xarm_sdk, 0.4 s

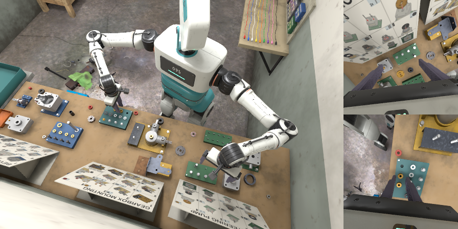R 375 -255 69, 0 0 -100, 94 35 0, 34. L 400 400 213, 0 0 -100, -1 -100 0, 128. Base. Camera 674 333 1090, -39 -26 -88, -59 81 2
right.set_servo_cartesian([375.1, -255.0, 69.4, -179.9, -0.2, 110.7])
right.set_gripper_position(226)
left.set_servo_cartesian([399.9, 399.8, 212.6, 179.8, 0.0, -0.3])
left.set_gripper_position(850)
base.move(0.0, 0.0, 0.0)

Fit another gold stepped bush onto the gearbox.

right.set_servo_cartesian([375.1, -254.8, 63.8, -179.9, -0.1, 110.7])
